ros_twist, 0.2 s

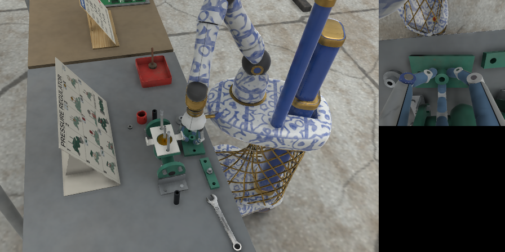R 263 261 29, 0 0 -100, 18 98 0, 24, tips 0 -20 147, 17 10 147, -17 10 147. Base. Camera 221 1095 1063, 4 -65 -76, -99 -14 7

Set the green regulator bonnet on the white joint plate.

twist: {linear: {x: 0.000, y: 0.000, z: 0.000}, angular: {x: 0.00, y: 0.00, z: 0.00}}
gripper: {position: 0.005}
thumb: {thumb_x: 0.000, thumb_y: 0.123, thumb_z: -0.067}
index: {index_x: -0.135, index_y: -0.080, index_z: -0.100}
middle: {middle_x: 0.133, middle_y: -0.082, middle_z: -0.102}
cmd_vel: {linear: {x: 0.000, y: 0.000}, angular: {z: 0.00}}
